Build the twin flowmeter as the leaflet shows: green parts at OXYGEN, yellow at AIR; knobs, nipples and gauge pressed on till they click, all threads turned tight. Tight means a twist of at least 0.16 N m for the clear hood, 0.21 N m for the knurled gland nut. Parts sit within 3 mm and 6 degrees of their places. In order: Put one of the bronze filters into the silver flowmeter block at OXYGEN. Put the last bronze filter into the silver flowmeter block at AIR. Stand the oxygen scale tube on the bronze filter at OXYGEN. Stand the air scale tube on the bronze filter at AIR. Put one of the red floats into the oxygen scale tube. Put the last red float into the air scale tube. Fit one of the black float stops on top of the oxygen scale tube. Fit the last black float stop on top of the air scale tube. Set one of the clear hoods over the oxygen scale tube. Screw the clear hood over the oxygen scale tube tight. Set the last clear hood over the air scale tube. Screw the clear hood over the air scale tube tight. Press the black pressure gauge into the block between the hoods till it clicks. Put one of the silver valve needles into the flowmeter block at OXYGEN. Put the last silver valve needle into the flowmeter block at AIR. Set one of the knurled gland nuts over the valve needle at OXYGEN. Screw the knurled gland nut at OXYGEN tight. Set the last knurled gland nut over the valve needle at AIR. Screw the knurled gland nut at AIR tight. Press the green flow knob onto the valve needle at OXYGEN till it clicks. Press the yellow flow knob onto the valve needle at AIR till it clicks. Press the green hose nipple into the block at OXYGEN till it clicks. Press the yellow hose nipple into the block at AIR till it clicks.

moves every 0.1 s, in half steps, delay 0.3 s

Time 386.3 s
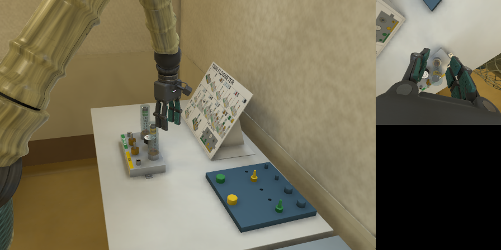C527 R488639522500600500436500423049e472496439

R579544468500462498500e573544469
R579544468500464498500
R577544468500464500500
R573540469502464500500
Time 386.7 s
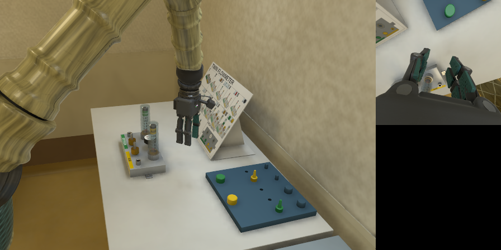C527 R506649515499600500461500408049e489505432

R565536471502468500500e551542466
R556532476500472498500e544540470
R545528482500478498500e536534479
R534522487500482500500
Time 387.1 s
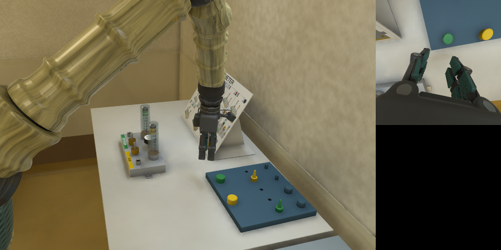C527 R522658507499600500488500401049e503515425

R522520490500488500500
R513518493500494498500
R505518497
R502516500500498500500
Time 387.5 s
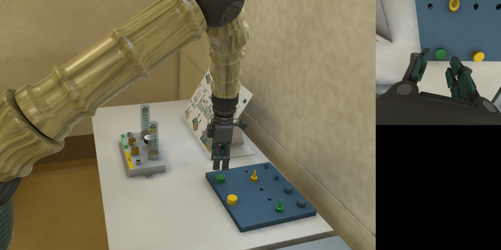C527 R532664503499600500504500400049e512523419

R500510500
hold
hold
hold
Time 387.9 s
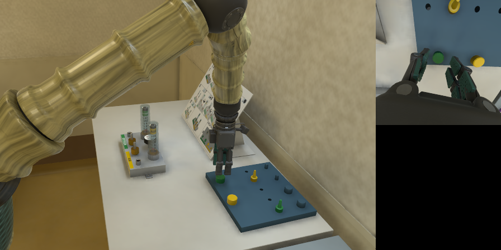C527 R533668502500600500507500400049e513525420

hold
hold
R498516500
R496530501
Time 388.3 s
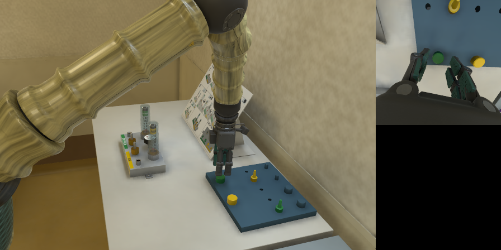C527 R533668502500600500507500400049e513526420

R496538501
R498538500e506522515
R498530500e506518509
R498518499
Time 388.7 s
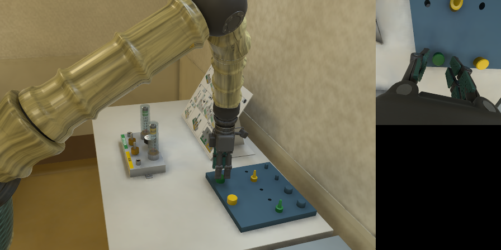C527 R533673503500600500507500400049e514527422

R500506500
hold
R498500500
R498500500500500500472
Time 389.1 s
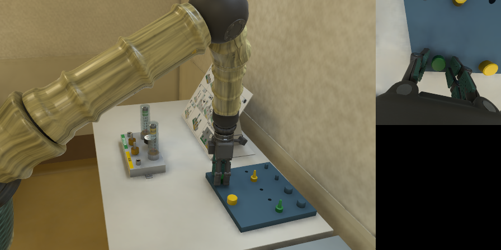C527 R533679502500600500507500400049e515531425

hold
R500498500
hold
hold
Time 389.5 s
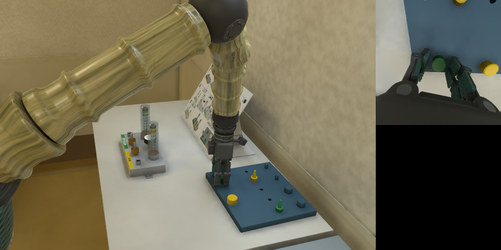C527 R533679503500600500507500400041e515531425

hold
R498480500
R498458500500500500490
R500430500e490462469
R498408499e487454458
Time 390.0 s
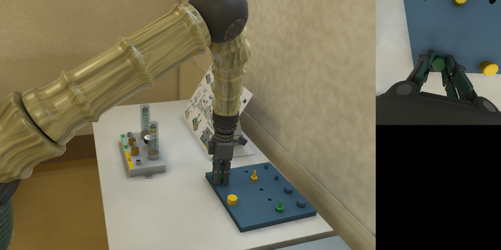C527 R533679503500600500507500400029e515531425

R496396501e484448454
R495396503e480450460
R484406510e477454473
R468418518e472458486
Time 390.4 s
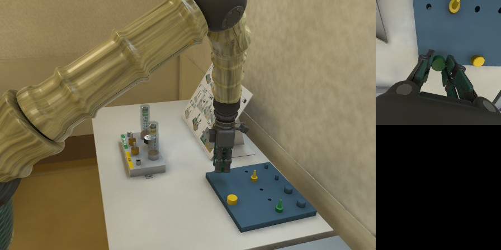C527 R533664503500600500507500400028e512523418

R450436531e468464506
R434452541500498498500e466472521
R421472547e466478535
R412486553500498500500
